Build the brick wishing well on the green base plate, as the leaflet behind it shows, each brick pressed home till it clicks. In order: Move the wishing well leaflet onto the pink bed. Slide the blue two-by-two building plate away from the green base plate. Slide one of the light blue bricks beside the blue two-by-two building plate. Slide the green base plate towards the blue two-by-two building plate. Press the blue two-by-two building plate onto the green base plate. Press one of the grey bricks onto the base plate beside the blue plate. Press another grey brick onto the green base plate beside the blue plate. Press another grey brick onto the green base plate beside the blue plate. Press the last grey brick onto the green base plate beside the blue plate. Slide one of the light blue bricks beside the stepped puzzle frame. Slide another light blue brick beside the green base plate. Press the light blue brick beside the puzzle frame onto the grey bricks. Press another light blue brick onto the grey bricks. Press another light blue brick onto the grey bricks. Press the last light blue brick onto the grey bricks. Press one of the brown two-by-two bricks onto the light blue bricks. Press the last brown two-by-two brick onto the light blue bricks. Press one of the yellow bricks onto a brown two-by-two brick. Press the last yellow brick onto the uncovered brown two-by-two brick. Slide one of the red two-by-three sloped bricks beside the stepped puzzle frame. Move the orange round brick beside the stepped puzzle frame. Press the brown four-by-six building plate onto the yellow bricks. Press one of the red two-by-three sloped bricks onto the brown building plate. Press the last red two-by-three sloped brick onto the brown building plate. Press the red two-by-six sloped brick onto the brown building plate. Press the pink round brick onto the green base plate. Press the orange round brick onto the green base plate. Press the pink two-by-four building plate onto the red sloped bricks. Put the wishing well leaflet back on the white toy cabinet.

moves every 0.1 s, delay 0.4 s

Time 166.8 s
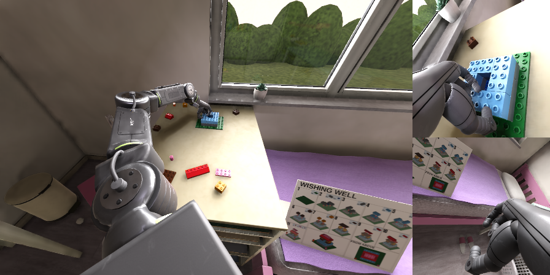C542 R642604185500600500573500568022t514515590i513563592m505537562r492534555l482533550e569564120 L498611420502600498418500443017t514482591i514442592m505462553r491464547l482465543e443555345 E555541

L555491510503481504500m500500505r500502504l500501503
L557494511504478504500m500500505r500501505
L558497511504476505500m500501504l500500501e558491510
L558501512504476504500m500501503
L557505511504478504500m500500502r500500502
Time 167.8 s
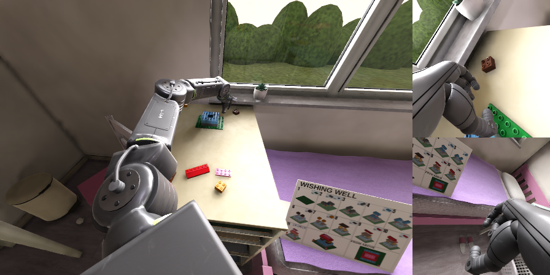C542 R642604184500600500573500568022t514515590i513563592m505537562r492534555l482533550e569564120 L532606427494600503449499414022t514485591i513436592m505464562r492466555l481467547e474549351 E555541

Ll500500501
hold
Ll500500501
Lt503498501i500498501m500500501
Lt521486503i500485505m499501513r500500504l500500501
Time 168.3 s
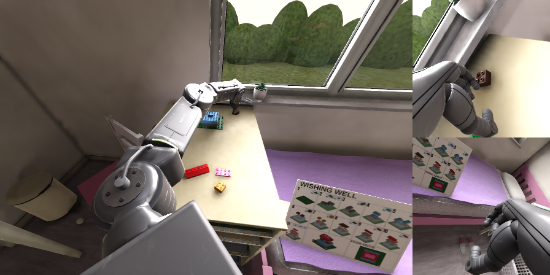C542 R642604184500600500573500568022t514515590i513563592m505537562r492534555l482533550e568564120 L543609430491599504460500408022t514485591i513436592m505463562r492466556l482467549e491553349 E555541

Lt538469497i502465503m498476538r499492529l500501511
Lt539454484i504452492m498431536r496457545l494483534
Lt520447473i506463487m499415511r494420525l486446532
Lt497454472i507481489m500436488r495425501l483435512
Li506493494m501472485l488450490
Li503496496m500490492r500487490l497479488
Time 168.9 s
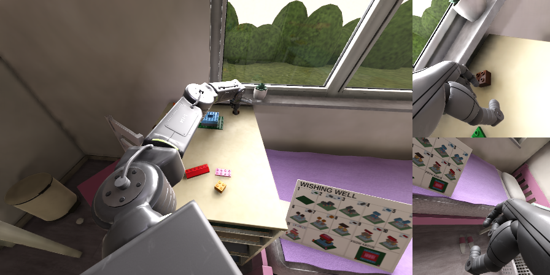C542 R642604184500600500573500568022t514515590i513563592m505537562r492534555l482533550e568564120 L543609430490599504460500408019t535473594i513420597m504462580r491467564l482468552e491553349 E555541

Lt493497500i501497497m500495495r500493493l501491492
L499503499m500496496r500494494
L499510500r500496496
L499518500
L499523500
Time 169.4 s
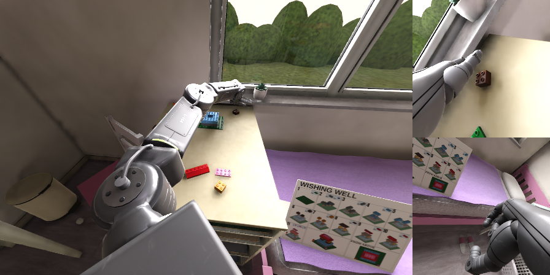C542 R642604184500600500573500568022t514515590i513563592m505537562r492534555l482533550e568564120 L543609430490599504460500408023t551415562i522382584m504376591r485385588l466403578e491553349 E555541

L499523500
L499521499
L499516499
hold
L498502494
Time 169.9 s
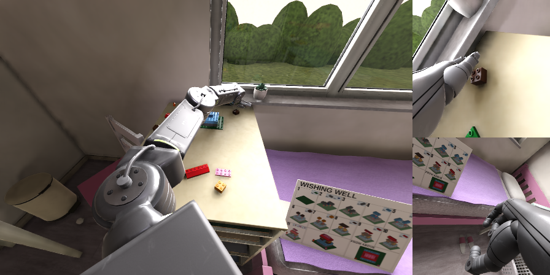C542 R642604184500600500573500568022t514515590i513563592m505537562r492534555l482533550e568564120 L543614430490599504460500408025t546413563i522380581m504371586r486379582l467397572e492556349 E555541

L497501485
L496501475499500500500
L495501466m501502503e464483507
L495500462m501503504e464489505
L495500460i501500500
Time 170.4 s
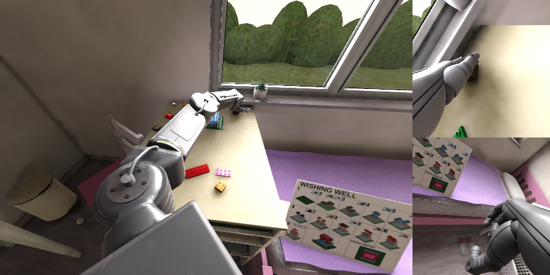C542 R642604184500600500573500568022t514515590i513563592m505537562r492534555l482533550e568564120 L543620430491599505460501408026t546413563i522379581m503370584r486379582l467397572e493559348 E555541

L495500461m501503503
L495500461
L495500461m501504504
L495500461m501505505
L495500461
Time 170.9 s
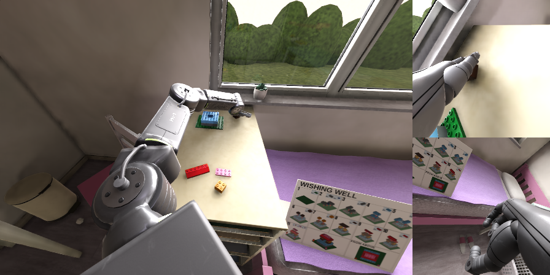C542 R642604184500600500573500568022t514515590i513563592m505537562r492534555l482533550e569564120 L542620418491599505460501408026t546413563i522379581m503369583r486379582l467397572e478553351 E555541

L495500461m501504505
L496501461m501504505
L496501461
L495501463
L495501466
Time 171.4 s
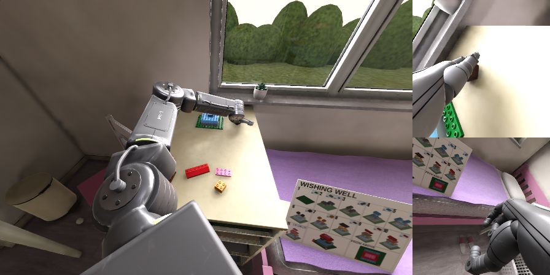C542 R642604185500600500573500568022t514515590i513563592m505537562r492534555l482533550e569564120 L540619400491599505460501408025t546413563i523379581m503371585r486379582l467397572e468551351 E555541

L496500475
L498498485e499497500
L499491494m501504505e498494499
L499482498e497492499
L499474500
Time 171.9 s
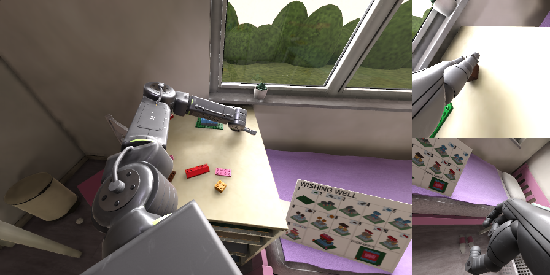C542 R642604185500600500573500568022t514515590i513563592m505537562r492534555l482533550e569564120 L539619385491599505460502408025t546413563i523379581m504371585r486379582l467397572e461551350 E555541

L499468500m500498498
L499474500m499497496
L499484500
hold
Lm500499499
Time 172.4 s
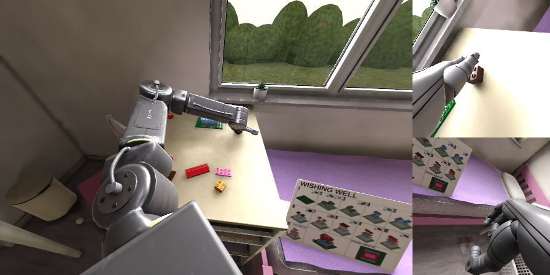C542 R642604184500600500573500568022t514515590i513563592m505537562r492534555l482533550e569563120 L538615380491599504460500408023t546413563i523379581m504374590r486379582l467397572e460549350 E555541

hold
hold
Lt503501500i499502502m500501501
Lt516516509i496508509m499519514r500507507l500501501
Lt518540525i492519517m499559518r501538519l501515510
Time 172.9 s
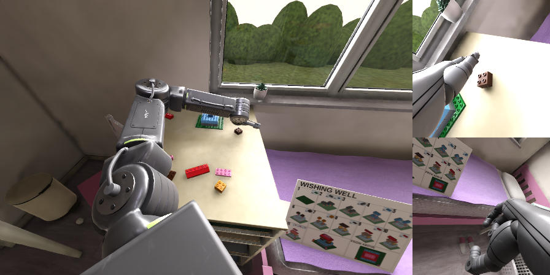C542 R642604184500600500573500568022t514515590i513563592m505537562r492534555l482533550e569564120 L538608380491599504460500408025t546413563i523379581m504371586r486379582l467397572e459548349 E555541

Lt500564536i492523517m501584491r504575505l508550512
Lt464576533i494524514m502567465r506575471l514566487
Lt451561518m503533460r505547458l512550469
Lt461535504l510520470
Lt479516497
Lt493507498r500500495l502500494
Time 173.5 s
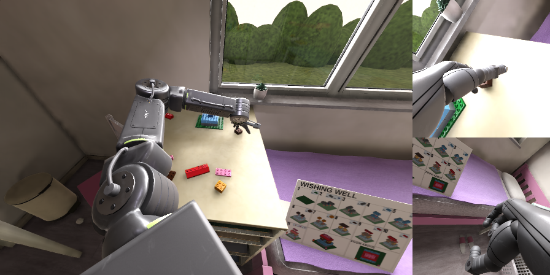C542 R642604184500600500573500568022t514515590i513563592m505537562r492534555l482533550e569564120 L538608380491599504460500408025t560461593i515400599m503446595r488438598l472432587e459548349 E555541

Lm500500499r500500496l501500496
hold
hold
L502496509500498499500t500498501i500507502
L506494521499495498500t500493501i500512496
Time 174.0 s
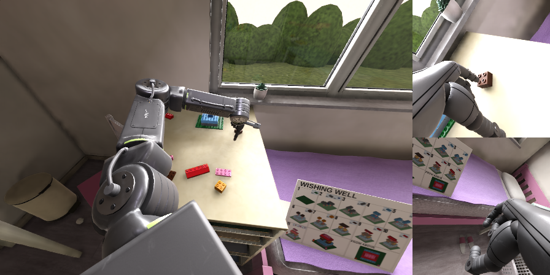C542 R642604184500600500573500568022t514515590i513563592m505537562r492534555l482533550e569564120 L538608380491599504460500408059t513509604i513411604m505464563r492466558l482467553e459548349 E555541

L511500536499489495500t500490498i500515490
L513508545498484492500t500488494i500511488
L512517540499484492500i500503494
L508521529500487494500i499501497e523504502
L504516515501492496500t501501491i500500498
L501508506t499501491
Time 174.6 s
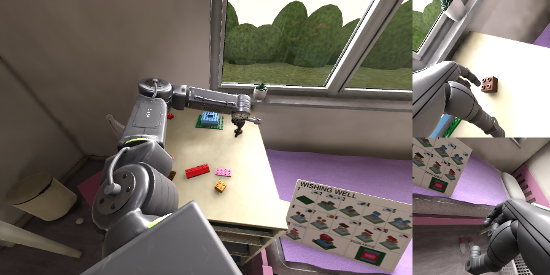C542 R642604185500600500573500568022t514515590i513563592m505537562r492534555l482533550e569564120 L540607386492600502465500406049t513506604i513425601m505463562r492466555l482467550e462547350 E555541

Lt499498493
Lt499499500i500502500
Lt500496501i500505500m500500498r500500499l500500499
L499500500t500497497i500503499m500500499r500499500l500500499
L499504500t500497495i500503499m500500501l500499500
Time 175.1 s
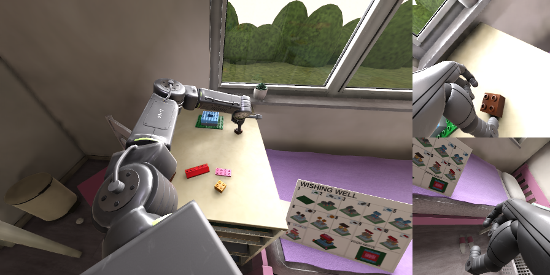C542 R642604184500600500573500568022t514515590i513563592m505537562r492534555l482533550e568564120 L544613398500600501482501402036t513495598i513429593m505463562r492466555l482467550e470549351 E555541

L499509500i501505499m500500501r500500501l500500501
L499510500t501497498
L499508500t501496499i501505500
L499505500i500505500
L499503500t500495500
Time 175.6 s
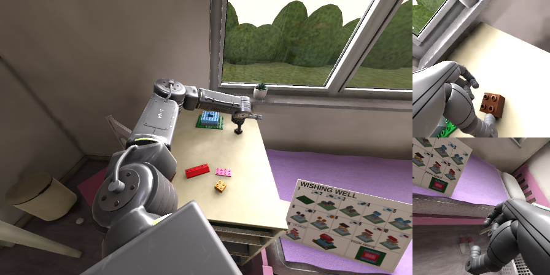C542 R642604184500600500573500568022t514515590i513563592m505537562r492534555l482533550e569564120 L544614398501600501482501402029t513490593i513433592m505463562r492466555l482467550e470549351 E555541

L499502500i500505500
Lt500497500i500505500
Lt501497500
Lt500499499i500501499l500500499
Lt500497499i500503498m500500498r500500498l500500498
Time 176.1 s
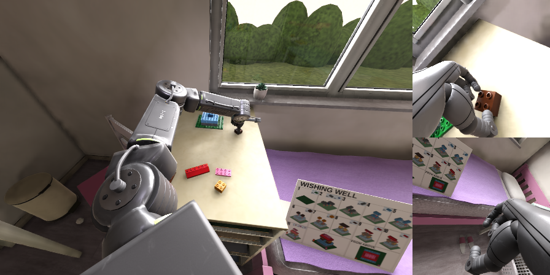C542 R642604184500600500573500568022t514515590i513563592m505537562r492534555l482533550e569564120 L544617398501600501482501402022t514486590i514440591m505463562r492466556l482467551e471550351 E555541

Lm500500497
Lt500496499i501505499r500500497l501500498
L499498500499501501500m500500497l501500498
L497489502499502500500i501506499r500500498
L492478506500506500500r500499498l500499499
L480467514500514500500
L468462523500524500500t500496498i501508497m500500499r500499498l500499499
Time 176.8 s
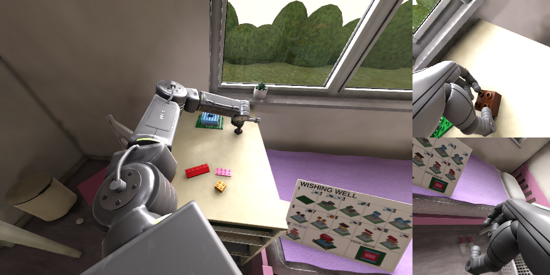C542 R642604185500600500573500568022t514515590i513563592m505537562r492534555l482533550e569564120 L544618398501600501482501402017t514482591i514443591m505463560r492466554l482467549e471550351 E555541

L459466530500532500500
L454474535500536500500t500495498i502509496m500500498r499499498l500500498
L451485538500537500500
L450493539501535500500t500493497i502510495m500500498r500499498l500500498
L456501534501528499500
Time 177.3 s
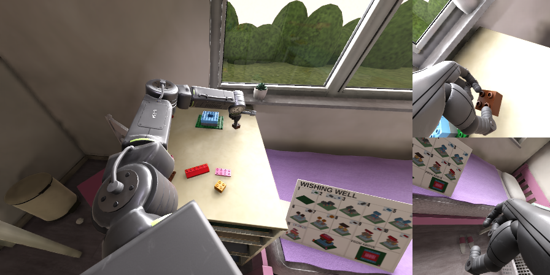C542 R642604184500600500573500568022t514515590i513563592m505537562r492534555l482533550e568564120 L539608402500600500468500405016t514482591i514443592m505463557r492465551l482466547e463549350 E555541

L466505526501520499500m500499498r500499498l500499499
L480505514e505501501
L491503506501505500500
hold
hold
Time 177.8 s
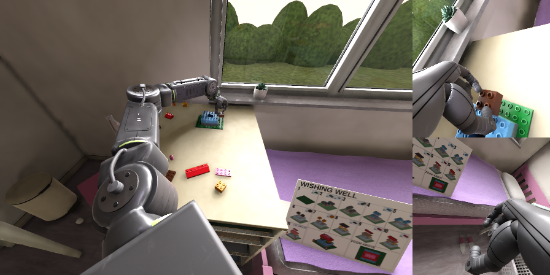C542 R642604184500600500573500568022t514515590i513563592m505537562r492534555l482533550e569564120 L519602418500600499426500433016t514482591i515443592m505463555r492464548l482466544e452552348 E555541

hold
L499501500501499500500
L499503500
L499503500501499499500
L499503499
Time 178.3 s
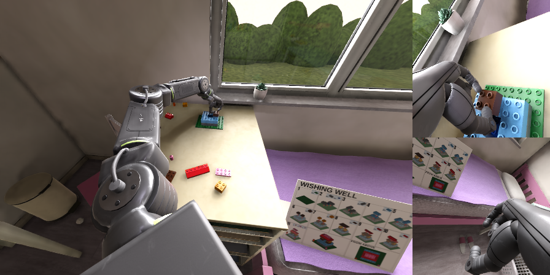C542 R642604184500600500573500568022t514515590i513563592m505537562r492534555l482533550e569564120 L514604422501600500420501440016t514482591i515443592m505462554r492464547l482465543e453552348 E555541

L500502499
L501501499
L500500500
L499500501
L498500499
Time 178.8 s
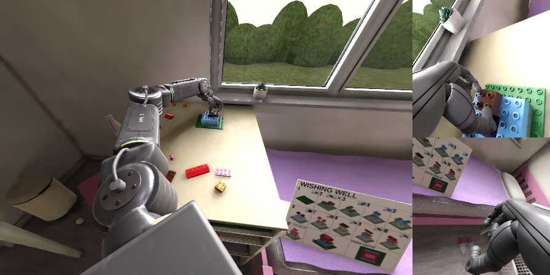C542 R642604184500600500573500568022t514515590i513563592m505537562r492534555l482533550e569564120 L514605422501600501420502440016t514482591i515443592m505462554r492464547l482465543e453553348 E555541

L498501498
L498506498
L499510499
L499514500
L500516500
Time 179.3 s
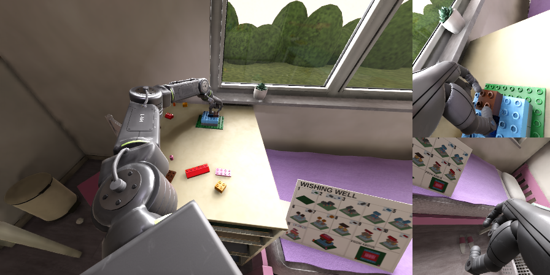C542 R642604185500600500573500568022t514515590i513563592m505537562r492534555l482533550e569564120 L514605422501600501420502440016t514482591i515443592m505462554r492464547l482465543e453553348 E555541

L499516500
L499514501
L499509501
L499503501
L500500501
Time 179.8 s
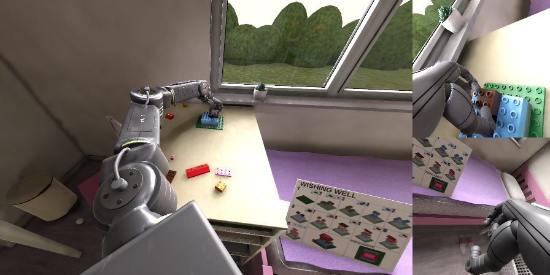C542 R642604185500600500573500568022t514515590i513563592m505537562r492534555l482533550e569564121 L515607423502600502421503439016t513481589i514441590m505462554r492464547l482465543e454554350 E555541

L500498501
hold
hold
L499499499
hold
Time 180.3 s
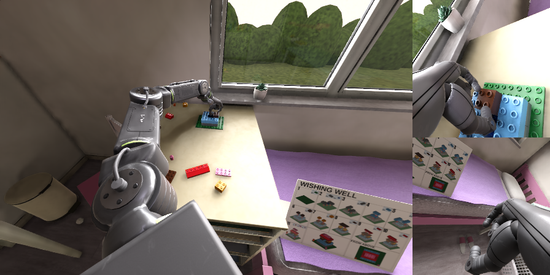C542 R642604185500600500573500568022t514515590i513563592m505537562r492534555l482533550e569564120 L514606422502600501420502440016t514481590i515442591m505462554r492464547l482465543e453553349 E555541

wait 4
Re501500501 Le499508500
Re501500501 Le499513500
Re501500501 Le499515500
Le500514499
Le500514499
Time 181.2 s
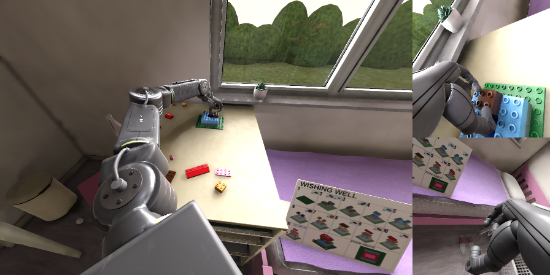C542 R642604184500600500573500568022t514515590i513563592m505537562r492534555l482533550e569564120 L514606422501600501420502440016t514481591i515442592m505462554r492464547l482465543e453553348 E555541

Le501515499
Le501515499
Le502516499
Le503518499
Le504518499
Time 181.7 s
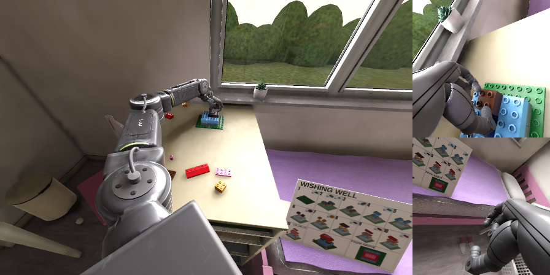C542 R642603184500600500573500568022t514515590i513563592m505537562r492534555l482533550e569564120 L514606422501600501420502440016t514481591i515442592m505462554r492464547l482465543e452558348 E555541

Le505520498
Le507521498
Le509524497
Le512525497
Le516527497
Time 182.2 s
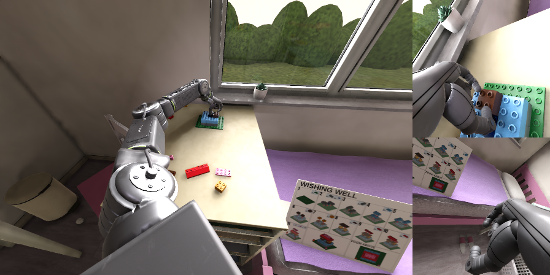C542 R642604184500600500573500568022t514515590i513563592m505537562r492534555l482533550e569564120 L514606422501600501420502440016t514481591i515442592m505462553r492464547l482465543e453566348 E555541

Le519527496
Le518523496
hold
hold
hold
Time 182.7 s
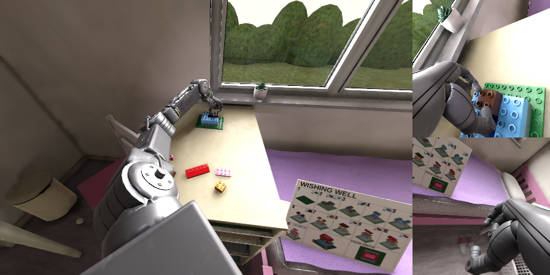C542 R642604184500600500573500568022t514515590i513563592m505537562r492534555l482533550e569564120 L514606422501600501420502440016t514481591i515442592m505462553r492464547l482465543e457576347 E555541

hold
L500498500t500494498i501508497m500500499l500500499
L499496499t500498499i500503499l500500499e497496501
L493491498t500501500i500499500m500500501l500500501e489491501
L484486497m500500501l500500501e478485500
L467483494t500503500i500497500r500500501e462478497
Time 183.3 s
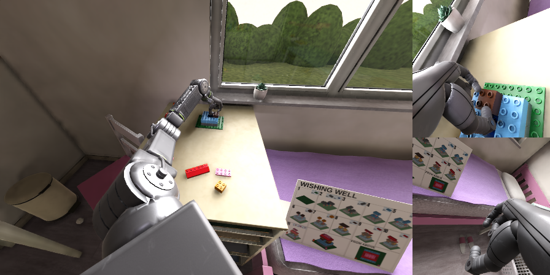C542 R642604185500600500573500568022t514515590i513563592m505537562r492534555l482533550e569564120 L514606422501600501420502439016t514481591i515442592m505462553r492464547l482465543e461581346 E555541

L451485490500501500500t499507500i499492500m500501504r500500503l500500501e449475491
L440488488500502500500t499510502i498489501m500500505r500502505l501502503e444474486
L437491487499503500500t499508501m500500505r500503504l501501503e452485482
L436494486499503500500m500500505r500502504e462499481
L435497486499503500500t500501500i500498500r500501503l501501502e469509480
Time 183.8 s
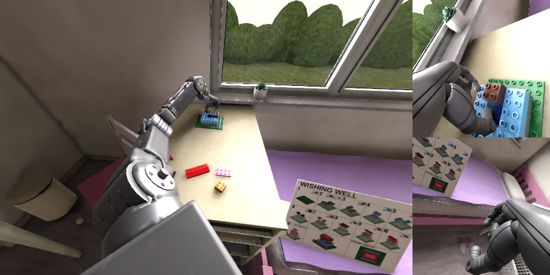C542 R642604184500600500573500568022t514515590i513563592m505537562r492534555l482533550e569564120 L507602421501600502420502440019t514483591i514440592m505462554r492464548l481465544e454577346 E555541

L432500486500503501500l501501503e471511479
L431502487500503501500r500500502e473507479
L431505486500503501500e474503481
L432508486499503501500l500500501e475499480
L432512487499503501500e477496481
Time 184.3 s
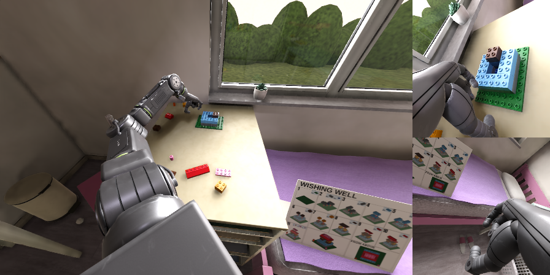C542 R642604185500600500573500568022t514515590i513563592m505537562r492534555l482533550e569564120 L481600416502600501418502443033t513492592i513430593m505463562r492467554l482467548e435573338 E555541

L433516487499503501500e479493483
L436520488e483494486
L441524488500502501500e487498488
L452525490e491499491
L465523492500501501500e494498494
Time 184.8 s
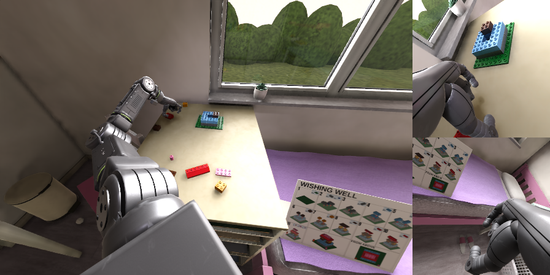C542 R642604185500600500573500568022t514515590i513563592m505537562r492534555l482533550e569564120 L455602411501600501416502446033t513492592i513429593m505463562r492466555l482467550e424575330 E555541

L480515496e497497497
L491508498
hold
hold
hold
